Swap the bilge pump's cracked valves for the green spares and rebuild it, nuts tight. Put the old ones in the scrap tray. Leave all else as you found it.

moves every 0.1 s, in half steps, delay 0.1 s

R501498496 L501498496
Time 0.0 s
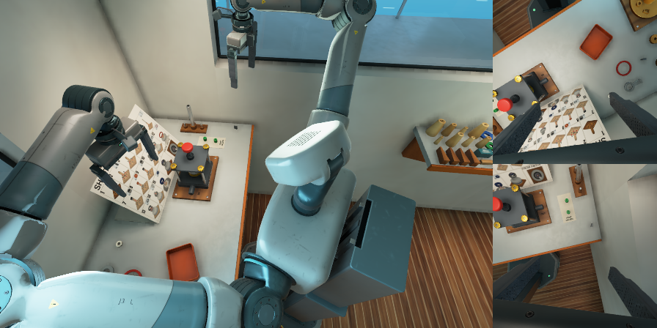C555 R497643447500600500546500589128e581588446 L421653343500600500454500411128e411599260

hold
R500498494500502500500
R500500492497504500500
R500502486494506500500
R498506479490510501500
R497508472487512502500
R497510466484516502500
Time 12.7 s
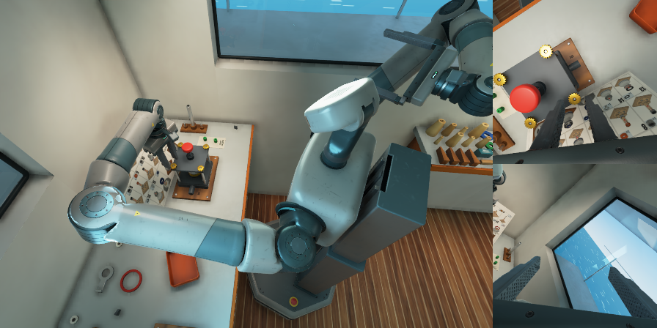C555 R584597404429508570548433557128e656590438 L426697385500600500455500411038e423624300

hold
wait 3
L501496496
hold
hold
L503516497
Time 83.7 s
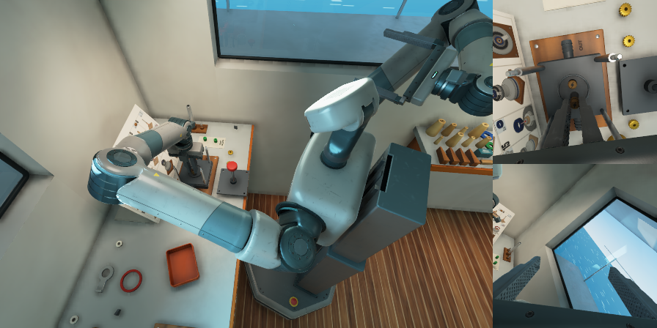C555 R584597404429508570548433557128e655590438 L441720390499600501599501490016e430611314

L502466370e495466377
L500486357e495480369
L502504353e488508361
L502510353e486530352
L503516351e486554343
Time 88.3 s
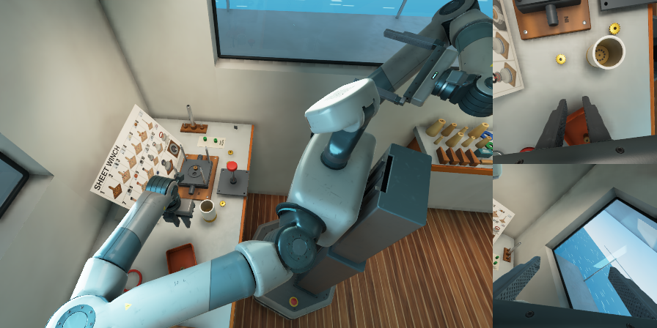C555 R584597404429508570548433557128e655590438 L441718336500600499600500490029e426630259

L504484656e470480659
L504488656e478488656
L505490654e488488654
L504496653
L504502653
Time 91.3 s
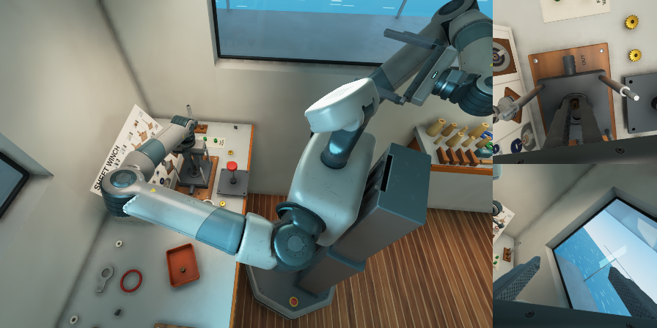C555 R584597404429508570548433557128e655590438 L442729401500600500599500490016e424638321

L498414448
L498424411
L495442380e488458384
L493470356e486476363
L493492344e489488352
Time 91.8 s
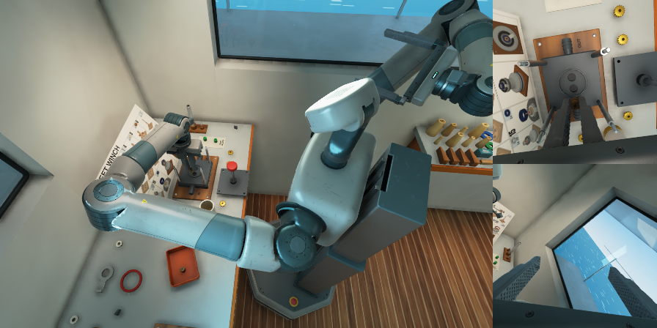C555 R584597404429508570548433557128e655590438 L441715387500600501599501490016e423629309

L495508340e493504344
L496516339e502510344
L496520339e509518340
L496522339e519520341
L495524340e527526339
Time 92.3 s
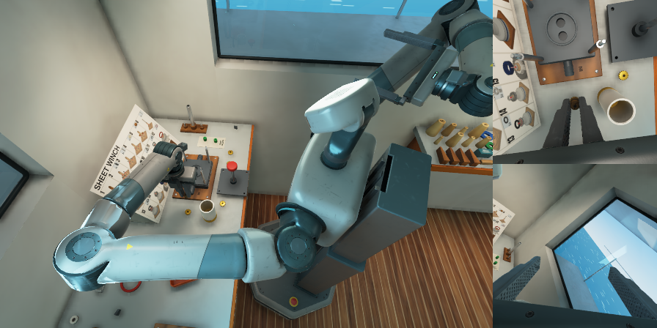C555 R584597404429508570548433557128e655590438 L440717357500600501599500490016e422629279

L496526342e537532337
L496530342e548536337
L498534343e560540337
L498542346
L498552354
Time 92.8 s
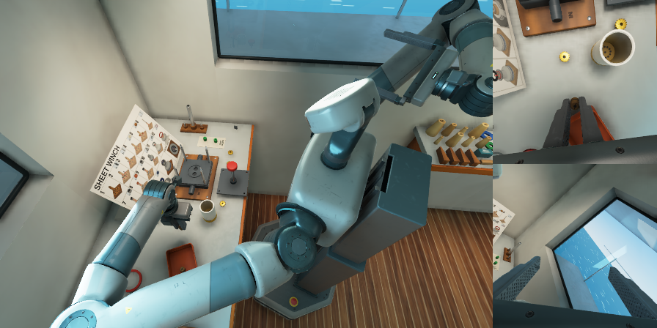C555 R584597404429508570548433557128e655590438 L438723327500600501599500490016e429635247

L498570374
L499582398
L501576434
L501556465
L501532487
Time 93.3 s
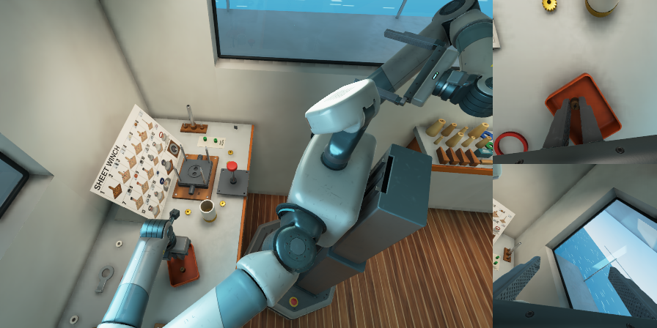C555 R584597403429508570548433557128e655590438 L438737305500600500599500490016e442647224

L503514497500500500510
hold
L501500501
hold
hold
hold
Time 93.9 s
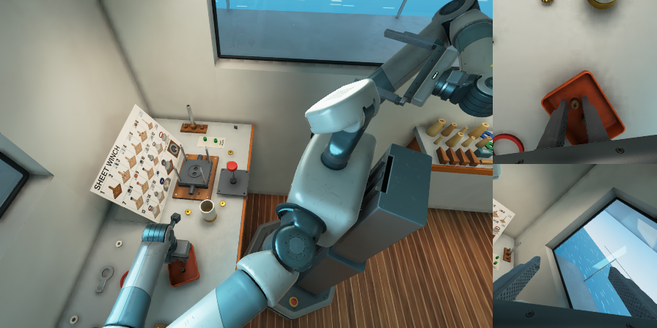C555 R584597403429508570548433557128e655590438 L438739305500600500599500490026e442648223

hold
L503498503
hold
L503498503
hold
L501498501
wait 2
L501484501e500486503
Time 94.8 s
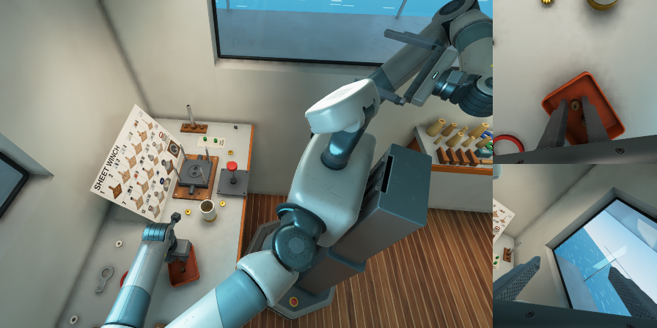C555 R584597403429508570548433557128e655590438 L438739305500600500599500490026e441648224

L501466504
L503438520500498500500
L505420541499496501500
L505420578499494501500
L505434612500492500508
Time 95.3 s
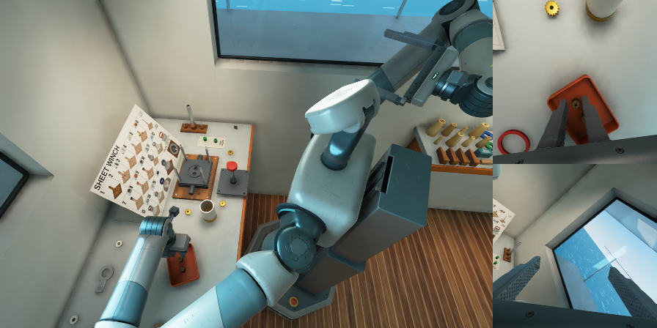C555 R584597403429508570548433557128e655590438 L438731308500600500600500491026e441644225

L507454639500492500500e423448643
L510472653500492500500e423452663
L510484658500492500500e430460673
L510494661500492500500e440476672
L511498660501492499500e455484674
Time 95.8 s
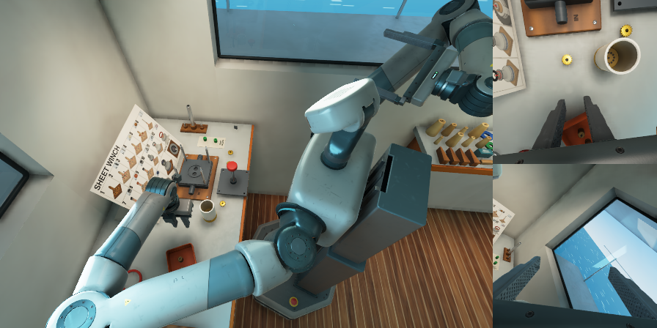C555 R584597404429508570548433557128e655590438 L439723335500600499600500496034e427635251

L511502660503492500500e466492669
L511504660503494500500e476496664
L511506660501494501500e484500661
L510508658501494501500e494506663
L511508660501492501500e503512660
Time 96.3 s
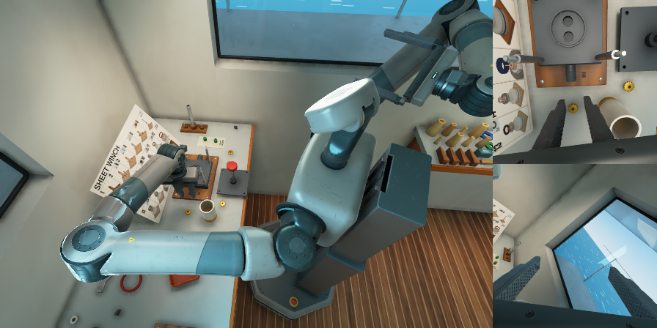C555 R584597404429508570548433557128e655590438 L440724366500600499600500501034e420633284

L512510658503492500500e511514654
L512510658503492500500
L511512657503492500500
L511514657501492501500
L511516657501492501500
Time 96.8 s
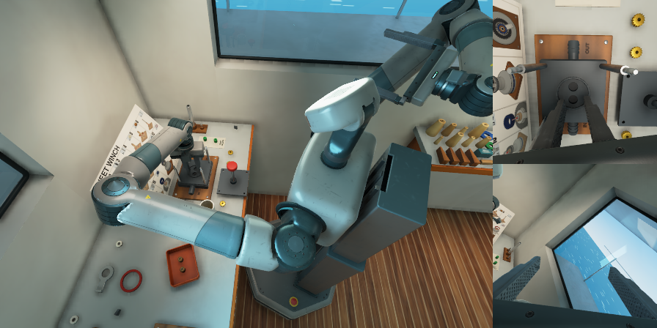C555 R584597404429508570548433557128e656590438 L442726397501600499600499507034e422635315

L512518655501492501500
L511518657
L510520656503494503500
L510520656503494503500
L510522653503492503500
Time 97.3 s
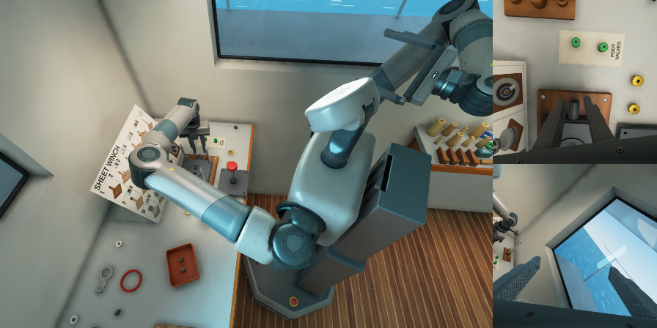C555 R584597404429508570548433557128e656590438 L445731431501600499599499512034e435644349

L508522643501492501500
L508520626501492501500
L505514586
L502506547
hold
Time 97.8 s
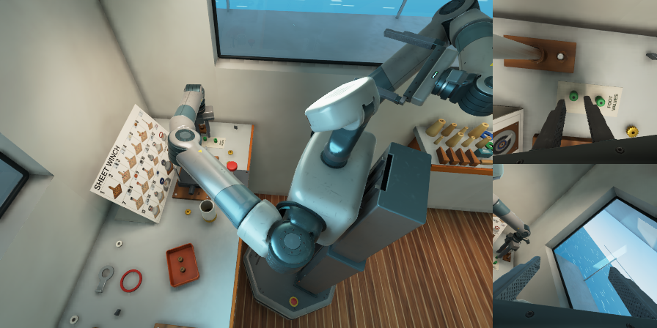C555 R584597404429508570548433557128e656589437 L447734453501600499599499516034e453653370

hold
hold
hold
hold
hold
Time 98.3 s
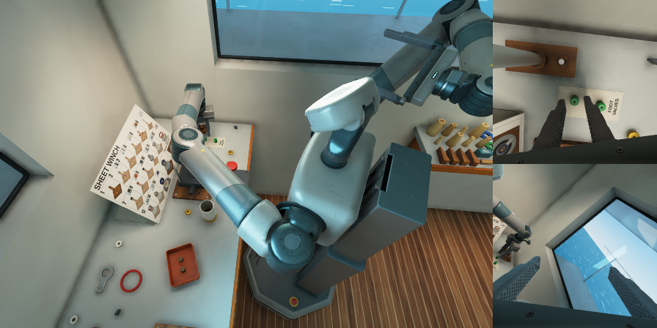C555 R584597404429508570548433557128e656589437 L446735454500600500599500516034e453653370

L500498494
L499496493
hold
hold
L501498496
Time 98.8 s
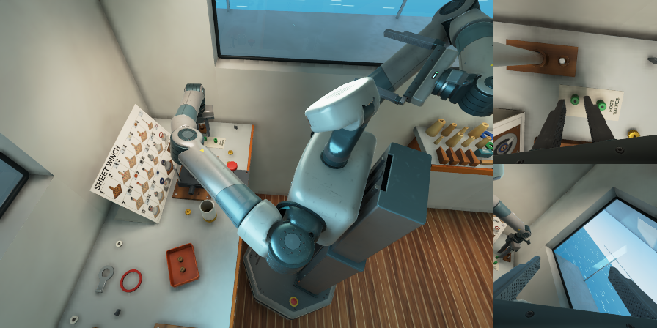C555 R584597404429508570548433557128e656589437 L446734453500600500599500516034e453653370

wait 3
L503512497
L503524497
L503530497
L501526496
hold
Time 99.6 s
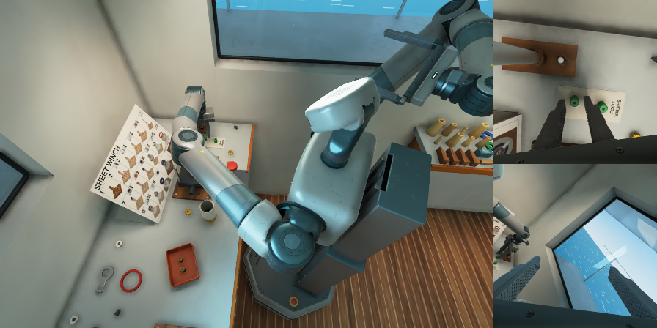C555 R584597404429508570548433557128e656589437 L446738453500600500599500516034e453655370

hold
hold
hold
L501498499501500501466
hold
hold
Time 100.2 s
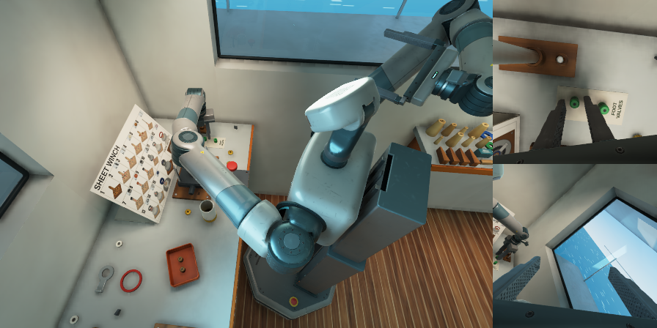C555 R584597404429508570548433557128e656589437 L446739453500600500599500516023e452656369

L500498497
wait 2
L500488497
L500472494
L500444483
L498422465
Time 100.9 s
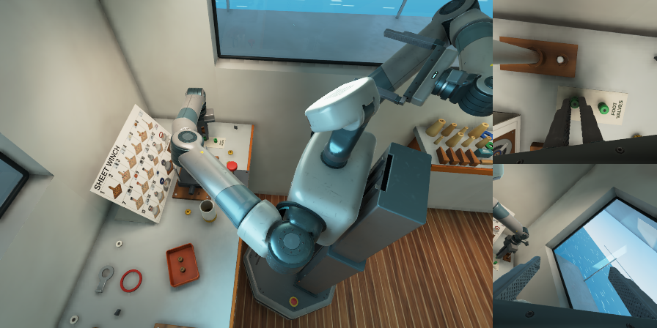C555 R584597404429508570548433557128e656589437 L446738453499600500599501516016e451653369

L497412435501498499500
L495414408e432420416
L492426386e424428397
L491438373499498499500e429434390
L492450366e431448382
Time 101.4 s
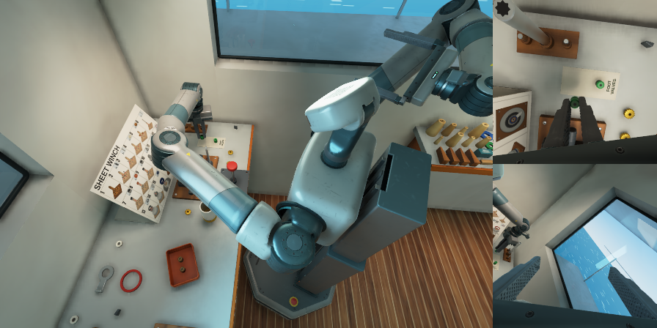C555 R584597404429508570548433557128e656589437 L445724442499600501599501517016e442642357

L492458363e438452380
L492466360499498499500e444458377
L491476359
L491494359
L492514363497498497500
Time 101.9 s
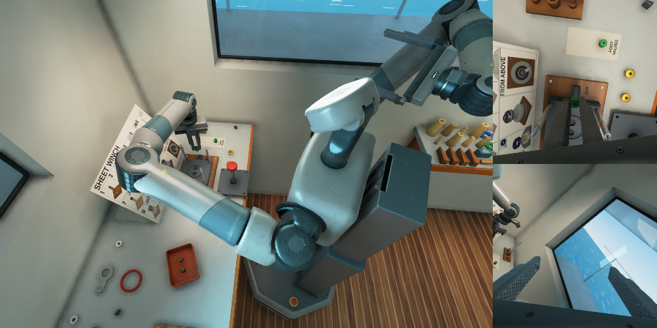C555 R584597404429508570548433557128e655590438 L443716414499600501598501518016e427631328

L492540383
L494556407499496499500
L497556441
L498544467
L501524487
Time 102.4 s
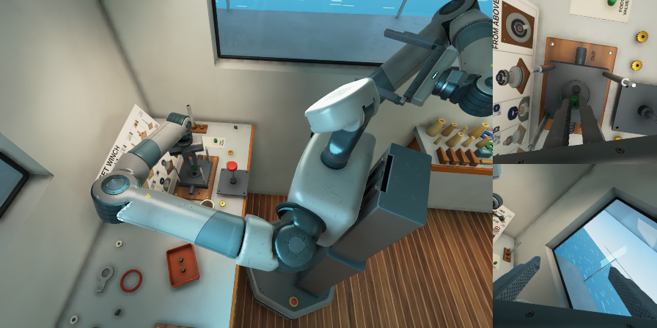C555 R584597404429508570548433557128e655590438 L441723395500600501598500520016e423634315

hold
hold
hold
hold
L500506497500518500500
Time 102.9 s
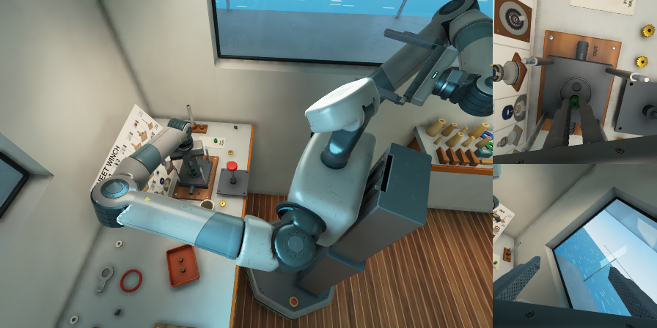C555 R584597404429508570548433557128e655590438 L441726394500600500598500520016e422636314

L500514497500534500500
L500516497500548500500
L501514499500552500500e499510501
L501510499500554500500
L501510499500554500500
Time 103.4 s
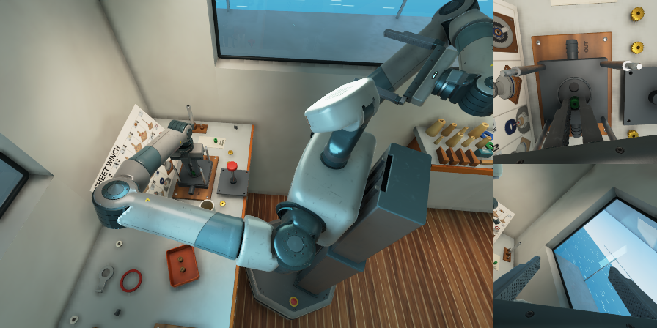C555 R584597404429508570548433557128e655590438 L441728394500600500600500493016e422638314

L501510499500556500500
L500510497500552500500
L500508497500540500500
hold
hold
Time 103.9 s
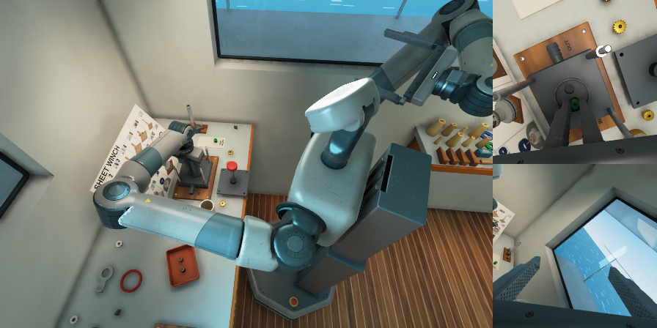C555 R584597404429508570548433557128e655590438 L441730394500600500593500464016e422639314

hold
hold
hold
L500498497
hold
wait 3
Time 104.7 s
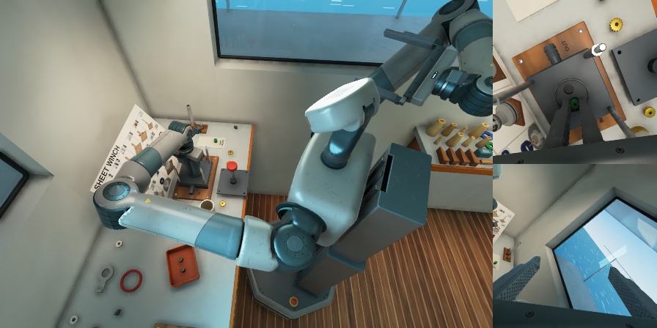C555 R584597404429508570548433557128e655590438 L441730394500600500592500461016e422640314

hold
hold
hold
L501498499500500500510
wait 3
L501496499
L501482499501500501500
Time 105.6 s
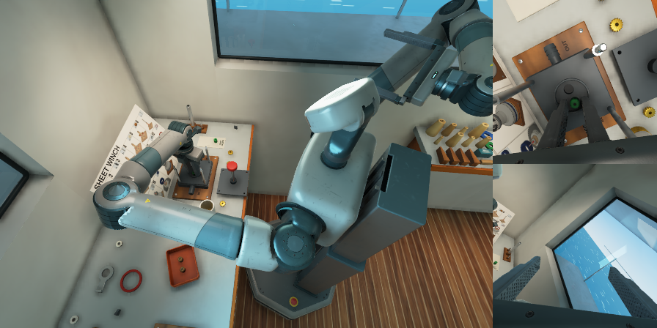C555 R584597404429508570548433557128e655590438 L441729394501600500592499461026e422640314

L503466503501498501500
L506444520501488501500
L509434545500478500500
L515442585500470500500
L523462616500468500508
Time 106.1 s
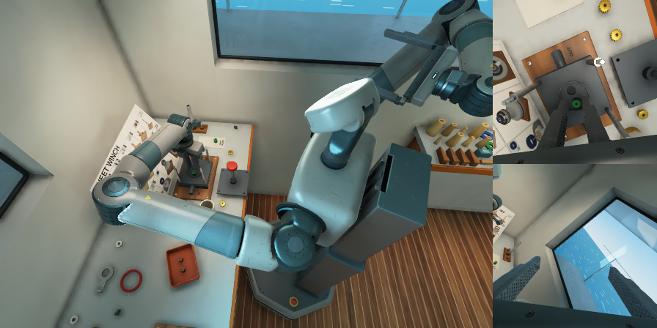C555 R584597404429508570548433557128e655590438 L442721399500600500595500470026e423635318

L532494636500466500500
L538522641500466500500
L548542640500464500500e562534640
L552552638501466501500e570542640
L556556634501466501500e577544632
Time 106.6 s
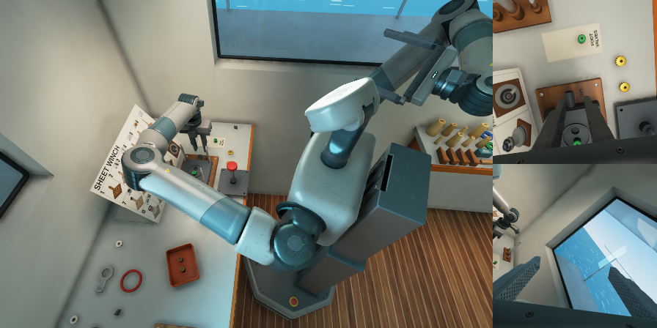C555 R584597404429508570548433557128e655590438 L448723423501600499599499490034e431637339

L556558631501466501500
L556554623501464501500
L549546607503468503500
L534530573503476503500
hold
